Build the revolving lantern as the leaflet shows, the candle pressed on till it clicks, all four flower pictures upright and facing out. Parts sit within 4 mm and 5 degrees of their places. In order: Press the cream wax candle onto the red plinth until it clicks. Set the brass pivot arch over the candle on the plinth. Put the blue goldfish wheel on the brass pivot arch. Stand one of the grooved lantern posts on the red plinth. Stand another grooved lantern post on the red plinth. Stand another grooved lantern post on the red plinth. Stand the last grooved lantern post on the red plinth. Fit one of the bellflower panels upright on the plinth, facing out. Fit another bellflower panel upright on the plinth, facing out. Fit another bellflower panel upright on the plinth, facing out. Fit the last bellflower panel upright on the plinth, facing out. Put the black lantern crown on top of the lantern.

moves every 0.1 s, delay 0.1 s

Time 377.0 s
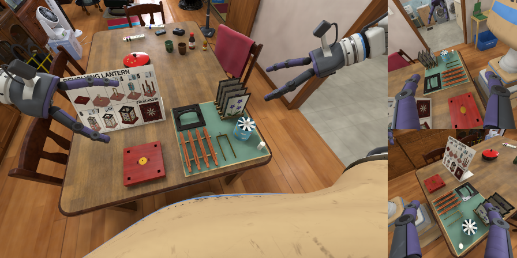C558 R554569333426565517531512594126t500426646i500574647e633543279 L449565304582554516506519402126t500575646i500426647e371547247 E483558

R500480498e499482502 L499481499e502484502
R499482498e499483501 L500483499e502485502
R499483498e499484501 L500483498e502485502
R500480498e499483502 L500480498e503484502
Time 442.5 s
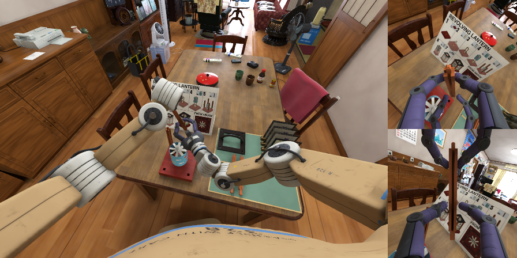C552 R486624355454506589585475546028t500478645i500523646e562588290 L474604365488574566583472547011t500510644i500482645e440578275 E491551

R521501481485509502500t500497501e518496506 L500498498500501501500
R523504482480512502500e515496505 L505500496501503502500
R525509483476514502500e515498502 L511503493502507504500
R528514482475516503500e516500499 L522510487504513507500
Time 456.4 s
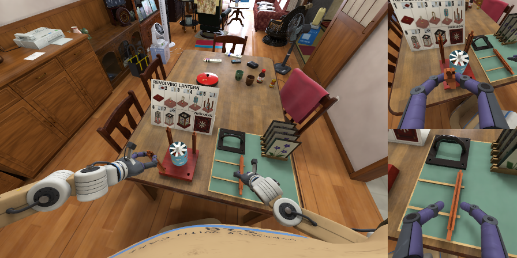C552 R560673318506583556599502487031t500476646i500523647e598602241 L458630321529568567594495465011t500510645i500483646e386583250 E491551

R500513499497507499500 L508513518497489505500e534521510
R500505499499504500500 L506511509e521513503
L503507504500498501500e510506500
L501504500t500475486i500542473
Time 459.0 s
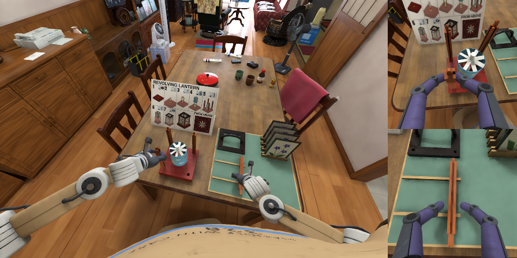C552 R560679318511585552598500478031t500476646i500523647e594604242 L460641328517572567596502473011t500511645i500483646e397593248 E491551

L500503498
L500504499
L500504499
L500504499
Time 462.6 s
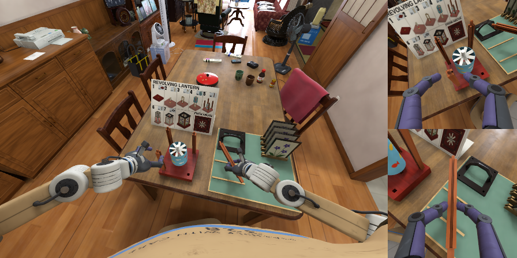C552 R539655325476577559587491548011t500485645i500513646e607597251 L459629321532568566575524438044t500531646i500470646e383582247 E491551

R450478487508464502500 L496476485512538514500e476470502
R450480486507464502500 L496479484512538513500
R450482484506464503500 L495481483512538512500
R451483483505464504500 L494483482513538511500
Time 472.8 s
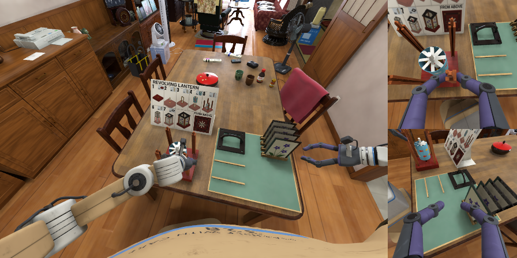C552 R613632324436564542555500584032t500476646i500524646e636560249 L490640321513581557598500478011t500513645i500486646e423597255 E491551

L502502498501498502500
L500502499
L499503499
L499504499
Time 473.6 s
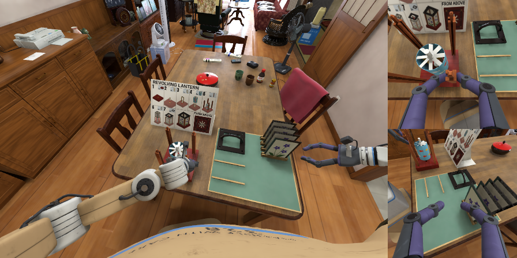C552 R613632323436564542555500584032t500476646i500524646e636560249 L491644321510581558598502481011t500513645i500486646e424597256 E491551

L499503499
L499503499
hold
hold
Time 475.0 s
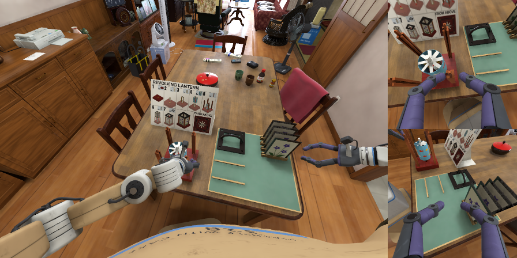C552 R613632324436564542555500584032t500476646i500524646e636560249 L492634319522576561592503462030t500524645i500477646e419599252 E491551

L514477507510529496500e501505491
L514483507509527496500
L513488506507522496500
L509493504504515497500
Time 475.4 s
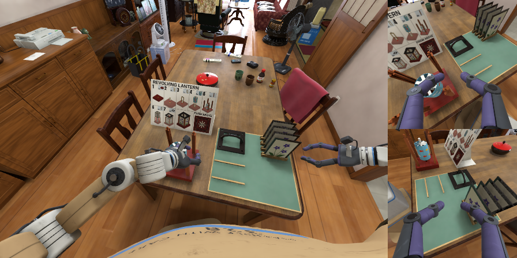C552 R613632324436564542555500584032t500476646i500524646e636560249 L499625322549567556571507430031t500524646i500476646e418599251 E491551

L506496502502509498500
L503498500501505498500
hold
hold
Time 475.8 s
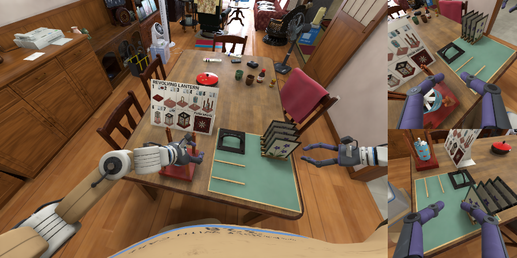C552 R614632323436564542555500584032t500476646i500524646e636560249 L502624323557564552562507422031t500524646i500476646e418598252 E491551

hold
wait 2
L499498500
hold
hold
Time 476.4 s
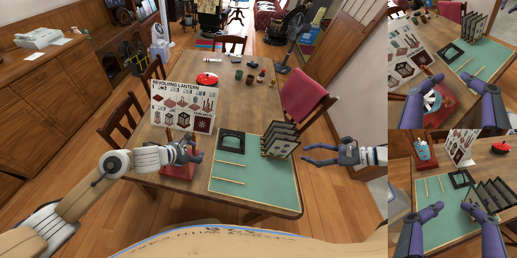C552 R613632323436564542555500584032t500476646i500524646e636560249 L502624323557563552562507422031t500524646i500476646e418598253 E491551

hold
B499498502
B496493508
B492485516
B488477524
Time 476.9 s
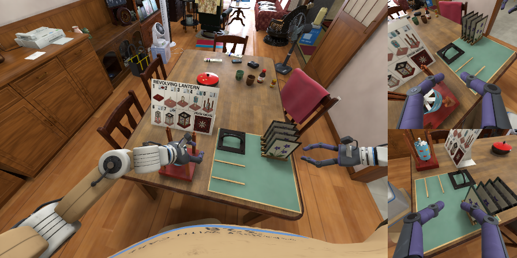C552 R614631323436564542555500584032t500476646i500524646e638560249 L502624323557563552562507422031t500524646i500476646e420598251 E491551

B484469533
B481463539
B480460542
B479457545
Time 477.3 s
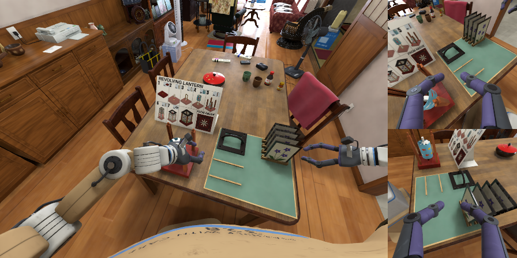C552 R614632323436564542555500584032t500476646i500524646e638560250 L502624323557563552562507422031t500524646i500476646e420598251 E491551

B477454547
B478456546
B479458545
L499499499 B481462539
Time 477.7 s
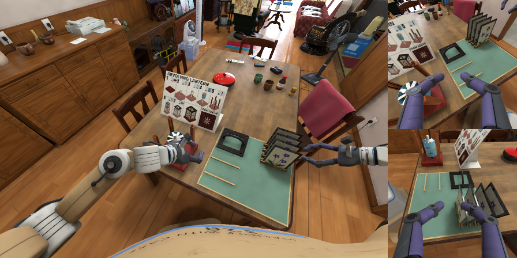C552 R613632324436564542555500584032t500476646i500524646e638560251 L502624323557563552562507422031t500524646i500476646e420598251 E491551

B483468533
B487474528
B491482519
B495490510
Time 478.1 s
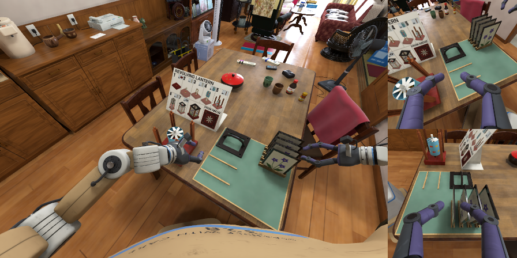C552 R613632324436564542555500584032t500476646i500524646e636560250 L501624324557563552562507422031t500524646i500476646e418598252 E491551

hold
hold
hold
hold
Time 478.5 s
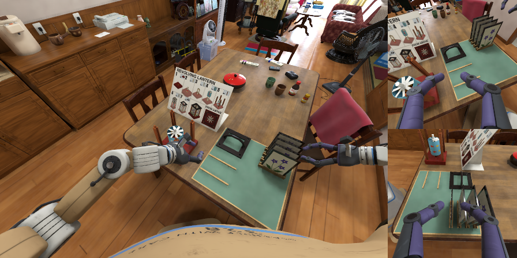C552 R613631324436564542555500584032t500476646i500524646e636560249 L502624323557563552562507422031t500524646i500476646e418598253 E491551

hold
hold
hold
R498500498t500501500
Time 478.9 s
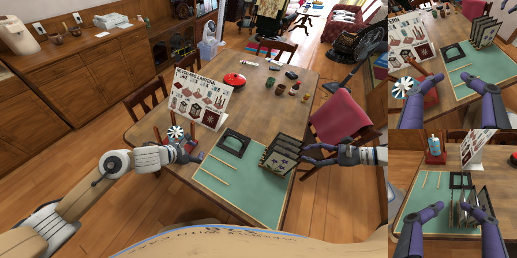C552 R613632323436564542555500584032t500476646i500524646e636560249 L502624323557563552562507422031t500524646i500476646e418598253 E491551

R497510498t500505500i500496500
R496522498
R493528500t500505500i500496500
R491529502t500505500i500496500
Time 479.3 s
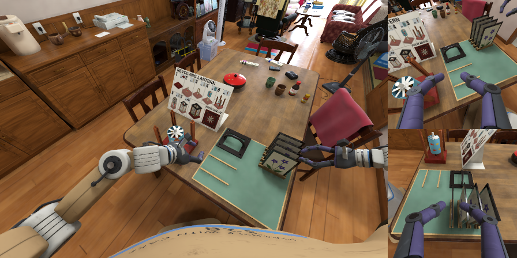C552 R613638323435564542555500584024t500480646i500521646e634564252 L502624323557563552562507422031t500524646i500476646e418598253 E491551

R490523503t500505500i500496500
R491515503500500499500t500505500i500496500
R495507501t500505500i500496500
Rt500505500i500496500
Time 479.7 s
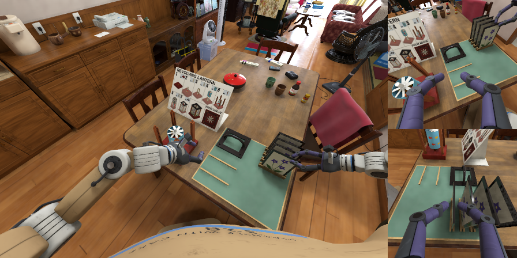C552 R609648325435564542554500584014t500486646i500517646e631569256 L502624323557563552562507422031t500524646i500476646e418598253 E491551

Rt500505500i500496500
Rt500505500i500496500
Rt500505500i500496500
Ri500496500
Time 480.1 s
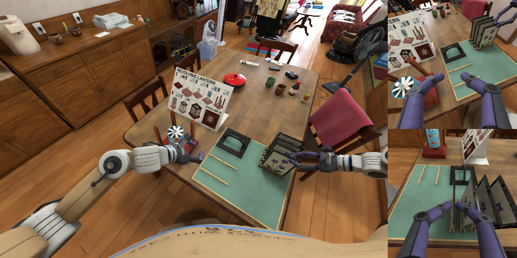C552 R609648325436564542555500584003t500493646i500512646e631569256 L502624323557563552562507422031t500524646i500476646e418598253 E491551

Rt500505497i500493497
Rt500515491i500477488
Rt500525484i500464476
Rt500527482i500461472
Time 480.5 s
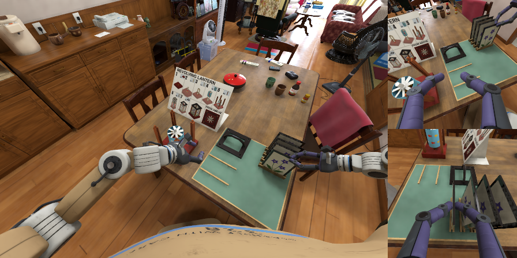C552 R609648325436564542555500584000t500495645i500510646e631569256 L502624323557563552562507422031t500524646i500476646e418598253 E491551

hold
hold
R498492498 L501497498501502499500t500499500i500501500
R498486497 L504495498502505499500
R495478494 L508493499504509497500
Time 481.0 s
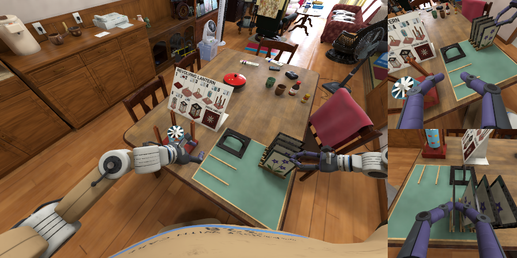C552 R609647325436565542555500584000t500496645i500510645e632568254 L503624323559563551561508421031t500524646i500477646e418598253 E491551

R490472492500499500500 L512493499506514495500
R480467491500496501500 L518493499508519494500
R470466493501494501500 L523493499509523493500
R459472497501491500500 L526496500508523492500
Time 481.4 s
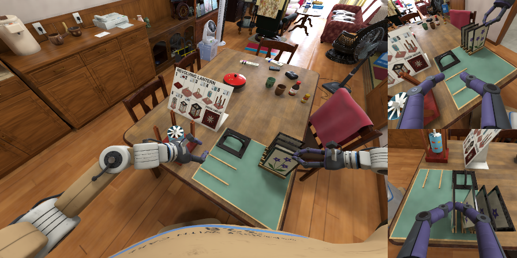C552 R603635323435565540552500586000t500496645i500510645e635564246 L510621323573554542542512410030t500523646i500477646e418595258 E491551

R452478500501488500500 L527500501507520492500
R447482503502486500500 L525502501506517493500
R444485504503485499500 L520503501504513494500
R443487504504483497500 L514502500502507497500
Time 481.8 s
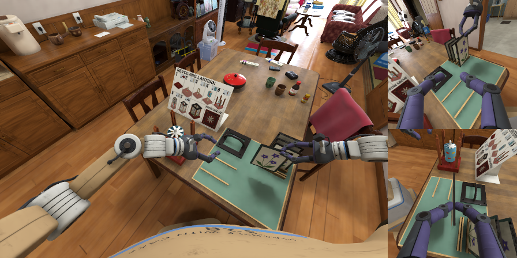C552 R583627323430565529536498593000t500496645i500510645e634565251 L522621323588542523517518403030t500523646i500477646e425590265 E491551

R443489503505482495500 L508501499501502499500
R443491503507482494500 L503500499
R443493503509481493500
R451496503508483492500
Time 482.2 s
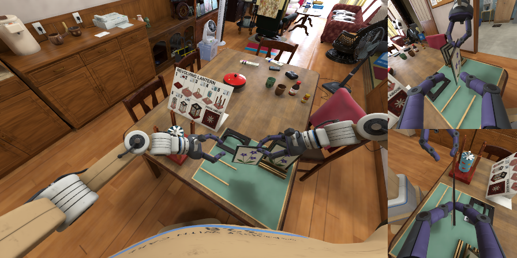C552 R559624324429569516511488599000t500496645i500510645e627571265 L525622324589540521514519403030t500523646i500477646e428589266 E491551

R460497502507486493500
R471498501506490495500 L500499498
R483499499504495497500e492501512
R492499498502498498500
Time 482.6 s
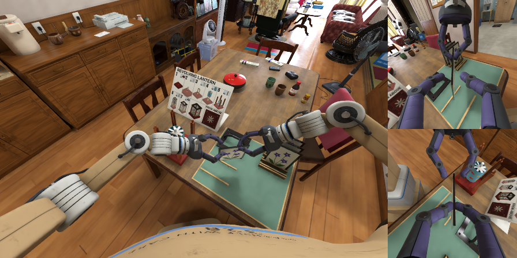C552 R544624325433573511491478597000t500496645i500510645e620574274 L525622323589540521514519403030t500523646i500477646e428589266 E491551

hold
R499498499
hold
L499499499t500495500i500504500
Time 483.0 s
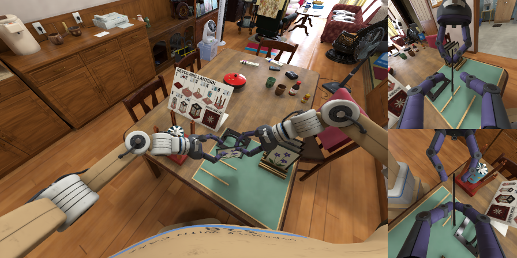C552 R543624325434574511490477597000t500496645i500510645e620574275 L525622323589540521514519403030t500523646i500477646e428589266 E491551

L503500500
L509502500501501500500t500495500i500504500
L512504501502502500500t500495500i500504500
L512504501502502500500t500495500i500504500
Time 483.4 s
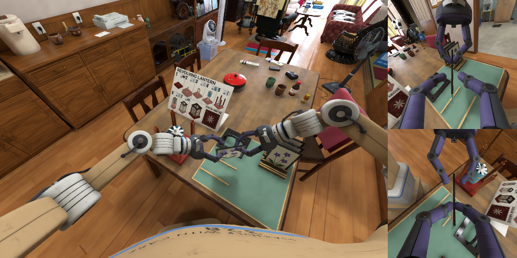C552 R543624325434574511490477597000t500496645i500510645e620574275 L528624324589540520513520403020t500518646i500481646e431588268 E491551

L510503501t500495500i500504500
L506501500501500500500t500495500i500504500
L503500499t500495500i500504500
Lt500495500i500505500
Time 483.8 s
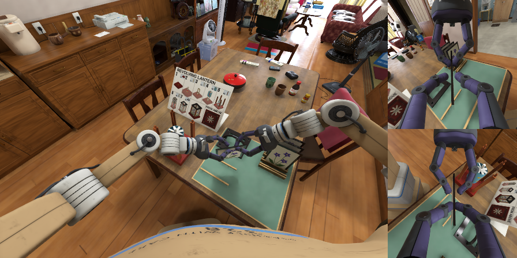C552 R543624325434574511490477597000t500496645i500510645e620574274 L532625325590539519511522403009t500511646i500486646e435587269 E491551

Lt500495500i500505500
Lt500496500i500505500
Lt500499500i500501500
Lt500488494i500516492
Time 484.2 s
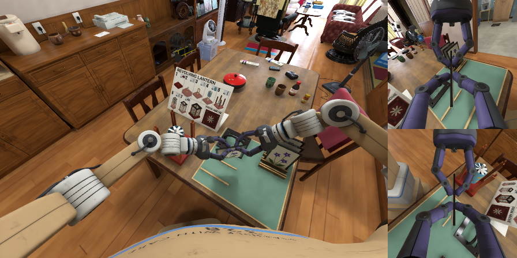C552 R543624325434574511490477597000t500496645i500510645e620574274 L532625325590540519511522403001t500507647i500489647e435587269 E491551

Lt500478486i500531481
Lt500471480i500540471
hold
Lt500473482
